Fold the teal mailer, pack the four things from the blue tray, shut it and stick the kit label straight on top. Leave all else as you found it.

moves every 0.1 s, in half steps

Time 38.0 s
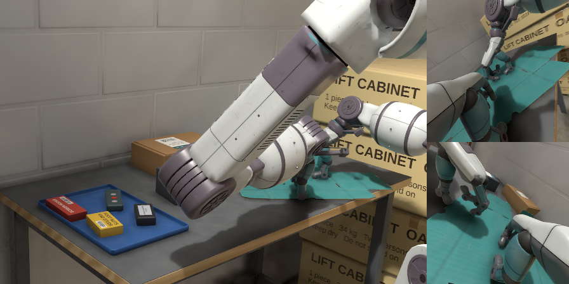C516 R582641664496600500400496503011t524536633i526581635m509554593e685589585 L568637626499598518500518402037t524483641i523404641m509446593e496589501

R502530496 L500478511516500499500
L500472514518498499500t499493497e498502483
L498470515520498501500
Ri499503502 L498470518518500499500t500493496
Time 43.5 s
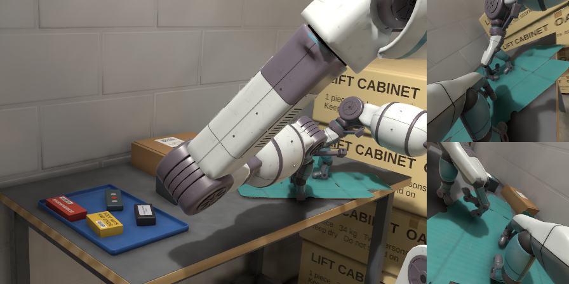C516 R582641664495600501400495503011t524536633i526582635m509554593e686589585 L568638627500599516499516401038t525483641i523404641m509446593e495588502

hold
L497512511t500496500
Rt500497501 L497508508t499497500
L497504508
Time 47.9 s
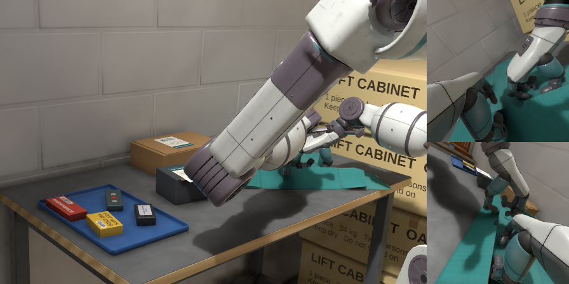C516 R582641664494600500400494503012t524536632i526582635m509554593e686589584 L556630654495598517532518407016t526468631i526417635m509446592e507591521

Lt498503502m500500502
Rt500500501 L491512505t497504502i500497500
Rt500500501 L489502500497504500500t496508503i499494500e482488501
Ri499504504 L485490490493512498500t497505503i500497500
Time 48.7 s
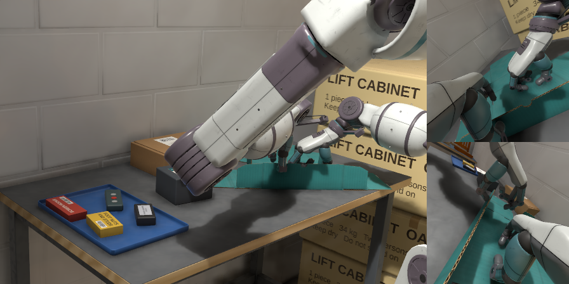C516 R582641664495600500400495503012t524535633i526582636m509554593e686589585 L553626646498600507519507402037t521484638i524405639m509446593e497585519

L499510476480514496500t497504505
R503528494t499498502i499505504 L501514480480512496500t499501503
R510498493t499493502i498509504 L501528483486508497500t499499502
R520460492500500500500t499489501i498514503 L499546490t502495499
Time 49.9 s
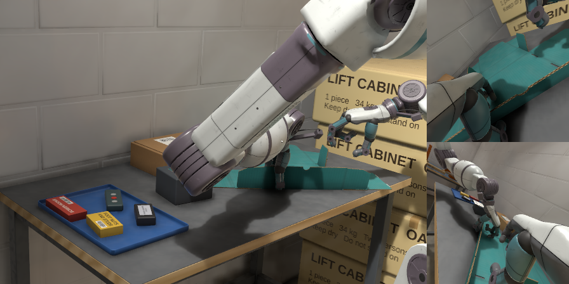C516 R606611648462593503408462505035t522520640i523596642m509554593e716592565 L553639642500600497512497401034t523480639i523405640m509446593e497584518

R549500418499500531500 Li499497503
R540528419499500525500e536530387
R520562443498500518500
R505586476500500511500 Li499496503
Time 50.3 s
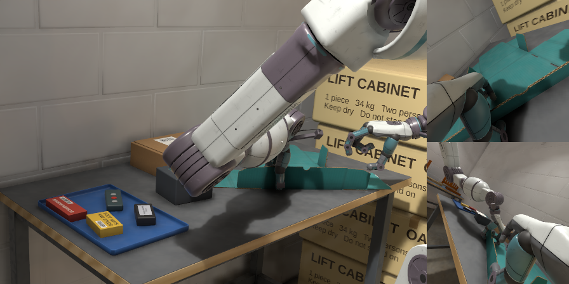C516 R612617634448585504415448505035t523520640i523596642m509554593e724597544 L553639641500600498512498401034t524480639i523404640m509446593e497584518

R497570497 Li499497503
R497536503 Lt499500500i499497503
R500508503 Li499496504
R501504501499500499500 Li499495504
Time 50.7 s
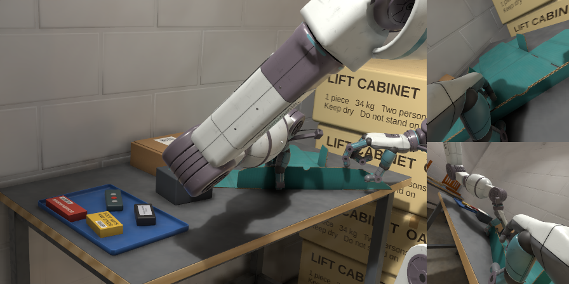C516 R611624634447585504416447505035t523520640i523596642m509554593e722599541 L553639642500600498512498401033t523480639i523406641m509446593e497584518

Lt500501501i499494504
R504506521 Lt500501500i499494503
R505508547 L500524497
R501504559 Li499494503
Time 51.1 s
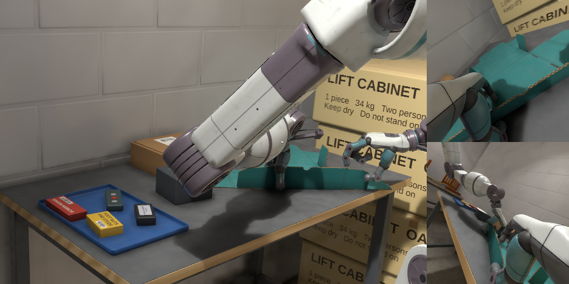C516 R612625640447585503415447505035t523520640i523596642m509554593e721599544 L553638642500600498512498401034t523481640i523405641m509446593e497584517

R490496556
R474492551
R463492548 Li499492502
R452492539500498500500t500501499
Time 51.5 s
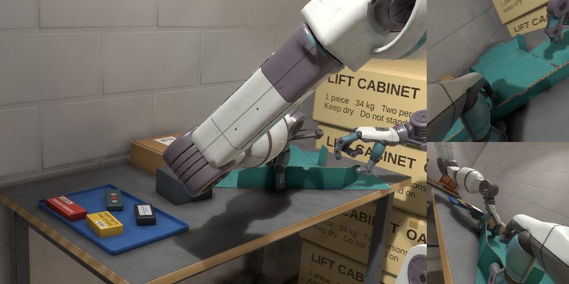C516 R607623650447585503415447505035t523519640i523596642m509554593e714598554 L553638642500600498512498401034t523481639i523405641m509446593e497584517

R445494529
R443496515 Li499492503
R441500501
R448504488 Lt500499500i498491503
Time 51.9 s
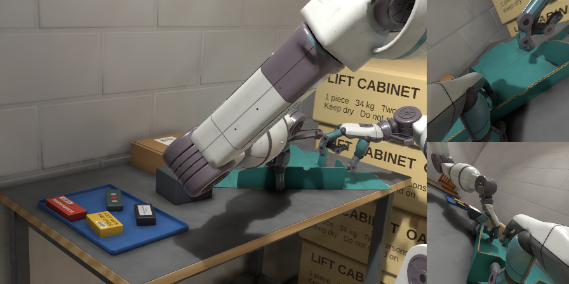C516 R596622652447585503415447504035t523520639i523596642m509554593e707599559 L553639642500600498512498401035t523481639i523405641m509446593e497585517

R453504479
R464506473
R474508472 Li498491504
R481510474
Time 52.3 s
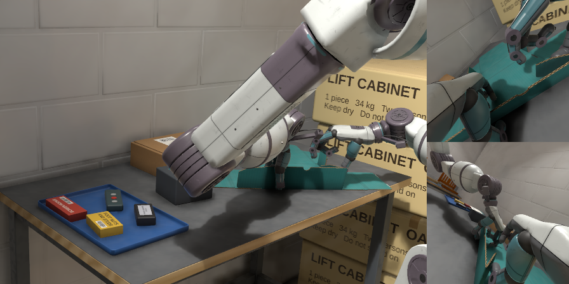C516 R589623647447585503415447504035t523520639i523596642m509554593e704601557 L553639641500600498512498401034t523480639i523404641m509446593e497585517

R487508477
R492508480t501500501 Lt501500501i499490504
R496508487 L500522497
R503502506 L500490489492504500500
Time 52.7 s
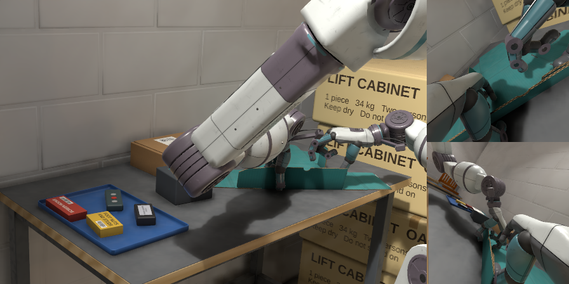C516 R588623642447585503415447504035t521520640i523596642m509554593e704602554 L554638641500600498512498401036t523481640i523403642m509446593e496585517

R506496530 L501448480490506498500
R495488562499502490500t502499500 L495426480489516500500i499495501
R477488581499500476500 L492428483489528500500t499500499i500506497
R473506574497500467500 L489454485487536498500i501508497
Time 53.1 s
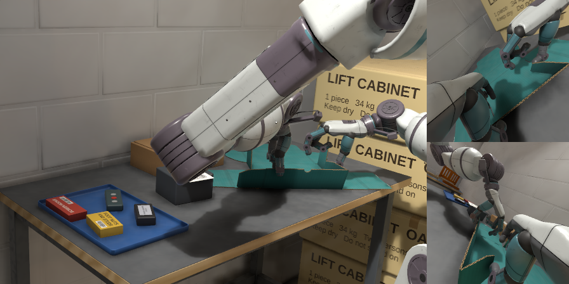C516 R586622655456590503410456504035t524520640i523596642m509554593e701598565 L553625637500600492498492400037t523480640i522399643m509446593e490579518

R482524557497500465500t499500500 L486472491487538495500i501507497
R493532542498502466500 L485484495490538495500e466458513
R497532535500502467500 L486488494493538496500
R499536528500500467500 L486492491496538493500
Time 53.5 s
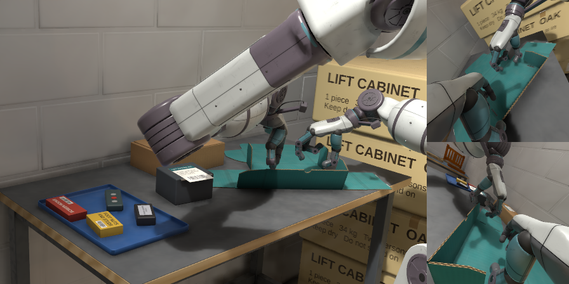C516 R585628664478598501403478505035t523520640i523596642m509554593e695591579 L550621635499599487472487405035t523480639i523403641m509446593e483571520

R501540521498500466500 L486494488497538491500
R501540516498500466500 L483496488499538490500
R502540511500500467500 L483496488503538489500
R503538506499500476500 L483498488506538486500
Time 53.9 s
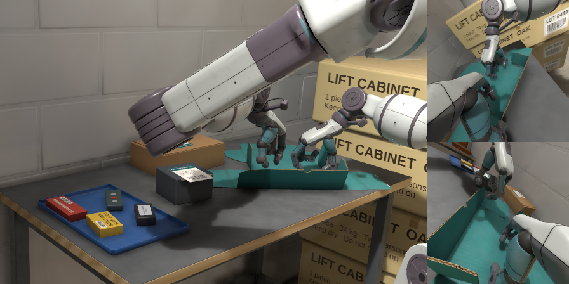C516 R586636667501600500400501505035t523520640i523596642m509554593e689586587 L547620633502599488446491416035t523480639i523403641m509446593e479566519

R503536500 L484498485506536486500
R501530499 L485498484509536486500
R500528497 L485500484510534485500
R503528497 L485504484512532483500
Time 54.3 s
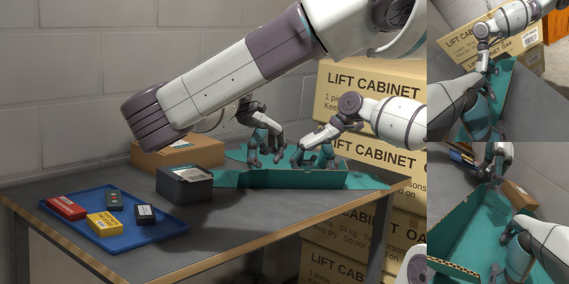C516 R586639668502600500400502505034t523520640i523595640m509554593e687586588 L544620630509599494427503432035t523480639i523403641m509446593e475563515

L483506488512532481500
Ri499502502 L482506489513532479500
L482506489515530481500
L483506491516528479500
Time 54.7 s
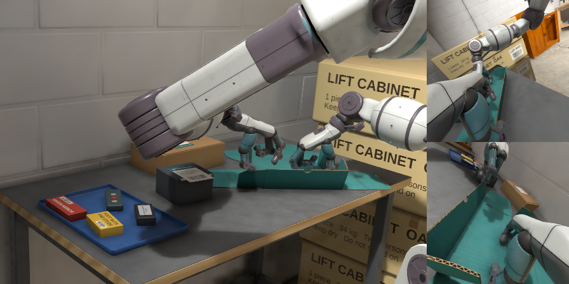C516 R586639668502600500400502506035t523519640i523595640m509554593e687586588 L542620627522598502415520451035t523480639i523403641m509446593e475565510

Ri499503503 L485510492518526478500
L485514495518522475500
L487518498519520474500
L490522501521516472500
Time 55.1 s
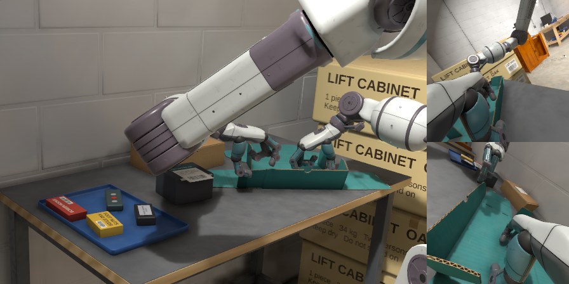C516 R586639668502600500400502506035t523519640i523595640m509554593e687586588 L540623626540591510414541469035t523480639i523403641m509446593e479571507

Ri499504504 L491524503521510472500
Rt501501500 L494520503513504479500e521524496
Ri499505504
hold
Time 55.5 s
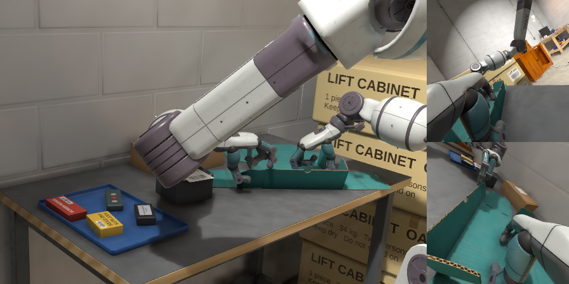C516 R586639668501600500400501506034t523520640i523595641m509554593e687586588 L539626626551585516419553475035t523480639i523403641m509446593e483576506

hold
Ri499506504
hold
Ri499507504 L498500504
Rt499500500 L498498504
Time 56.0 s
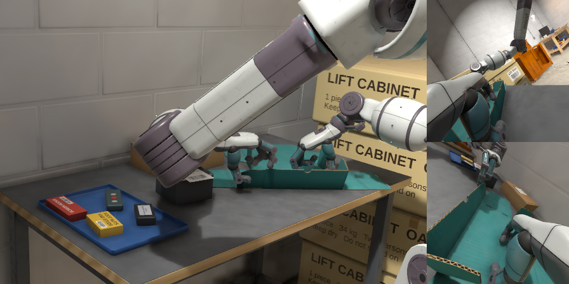C516 R586639668501600500400501505034t524520640i523595641m509554593e687586587 L539626626550585516419553475035t523480639i523403641m509446593e483576506

hold
Ri499508504
hold
hold
Ri498509504 L493500528
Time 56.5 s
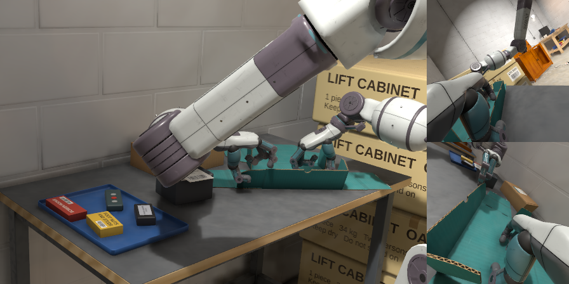C516 R586639668501600500400501505034t523520639i523595641m509554593e687586587 L539625626550585516419553475035t523480639i523403641m509446593e483576506

L490498553500502500500
L492492565
L501488559
Ri498509503 L512486554
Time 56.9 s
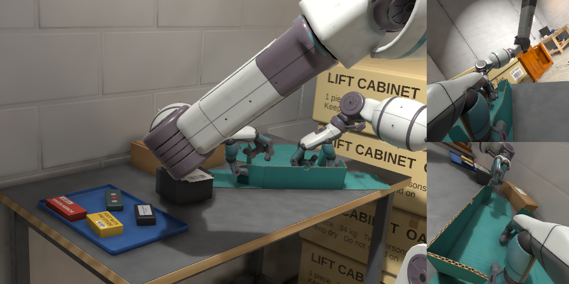C516 R586639668501600500400500505034t523520640i523595641m509554593e687586587 L538623638551585515419553476035t523481640i523403641m509446593e487576517

Ri498510503 L525484550
L537486545
L547490538t500499500e515500530
L554494523e511502517
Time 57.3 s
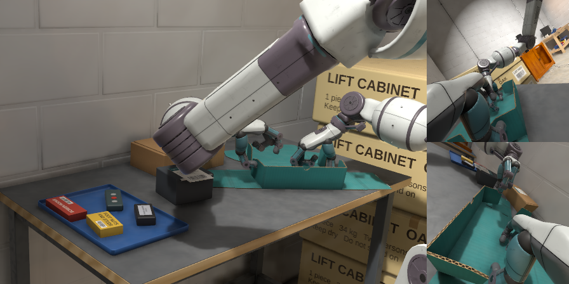C516 R586639668501600500400501505034t523520640i523596641m509554593e687586587 L545620645551585515419553476035t523481640i523403641m509446593e491576525

L556498508
Ri498510503 L551502490
L547508478
L538512470
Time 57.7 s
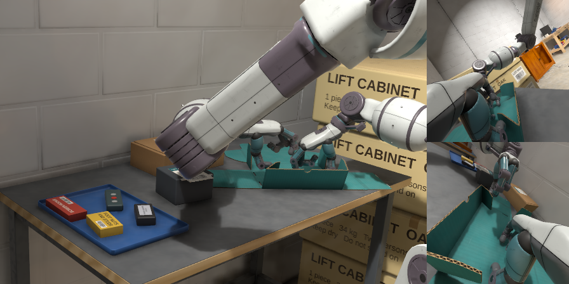C516 R586639668501600500400500505034t523520640i523596641m509554593e687586587 L557620643550585515418552476035t523480640i523403641m509446593e492578524

L531514471
Ri498510503 L521518472
L518520475
L511516479
